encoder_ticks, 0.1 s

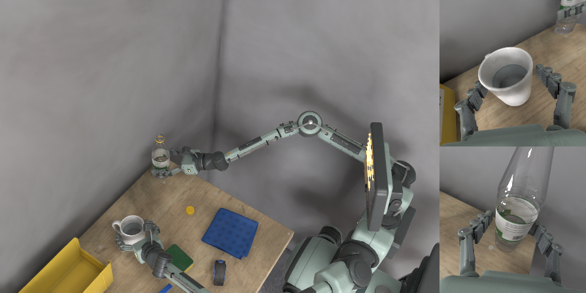R joints 102 -1 -124 61 31 -30 -80, 846 127 68, 88 32 -34, 34 -94 0, 86. L joints -62 115 43 83 157 -15 122, 745 399 47, 81 -36 -47, -41 -91 0, 98. Torso joints 248. Camera 139 961 1402, 32 -58 -75, -84 -55 7
3213,2039,638,2746,2406,1704,1137,86,1343,3356,2537,2990,3834,1874,3440,98,248

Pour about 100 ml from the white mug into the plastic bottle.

3214,2040,638,2745,2406,1705,1137,58,1337,3355,2544,2985,3836,1867,3433,68,248
